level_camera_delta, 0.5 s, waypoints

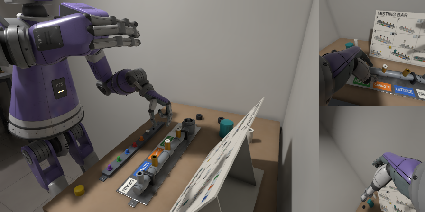R -101 40 425, 51 24 83, 85 -30 -43, 96, tips 15 -12 123, 21 106 124, 4 106 125, -13 107 122. L -10 389 688, -3 82 -58, -100 0 6, 20, tips 15 -22 125, 15 -72 126, 6 -43 74, -10 -41 66. Base. Camera 1356, -2 42 91, 100 4 0

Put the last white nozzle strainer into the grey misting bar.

R500500500 L451519621500510500499t500500500i500500500m499499500r500500500 B500500500
